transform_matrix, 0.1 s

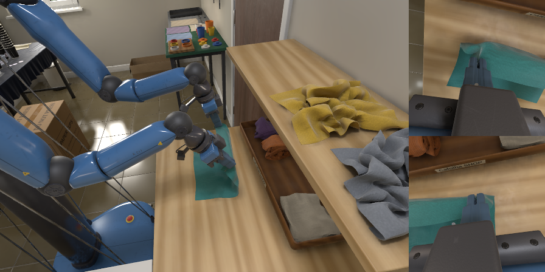R 619 -128 142, 61 0 -79, 0 -100 0, 2. L 621 88 140, 30 0 -96, 0 -100 0, 2. Base. Camera 511 -599 668, 6 76 -65, 99 -14 -8
right matrix: 0.790 0.003 0.614 0.619 0.000 -1.000 0.005 -0.128 0.614 -0.004 -0.790 0.142; gripper: 0.002
left matrix: 0.955 0.000 0.295 0.621 0.001 -1.000 -0.004 0.088 0.295 0.004 -0.955 0.140; gripper: 0.002
base: 0.000 0.000 0.000

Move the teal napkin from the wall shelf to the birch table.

right matrix: 0.790 0.001 0.614 0.620 0.000 -1.000 0.001 -0.129 0.614 -0.001 -0.790 0.141; gripper: 0.005
left matrix: 0.955 0.001 0.295 0.622 0.000 -1.000 0.002 0.088 0.295 -0.002 -0.955 0.139; gripper: 0.000
